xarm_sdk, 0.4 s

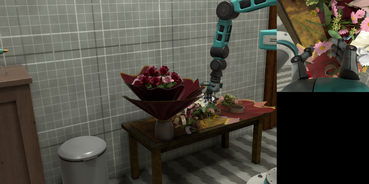R 463 157 114, 14 10 -99, 98 -16 12, 41, tips 0 -28 122, 19 26 123, 0 28 123, -19 26 123. Camera -714 1235 604, 86 -43 -25, -46 -89 -6
arm.set_servo_cartesian([463.3, 157.0, 114.5, 172.9, -6.9, 81.7])
arm.set_gripper_position(332)
arm.move_thumb(0.0, -28.4, 121.9)
arm.move_index(19.3, 26.2, 123.0)
arm.move_middle(0.0, 27.7, 123.3)
arm.move_ring(-19.3, 25.7, 122.6)

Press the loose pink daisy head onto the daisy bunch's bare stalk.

arm.set_servo_cartesian([427.1, 143.9, 94.2, 172.1, -11.3, 85.2])
arm.set_gripper_position(309)
arm.move_thumb(0.0, -26.7, 121.6)
arm.move_index(19.3, 26.0, 123.0)
arm.move_middle(0.0, 25.8, 123.3)
arm.move_ring(-19.3, 25.9, 122.6)
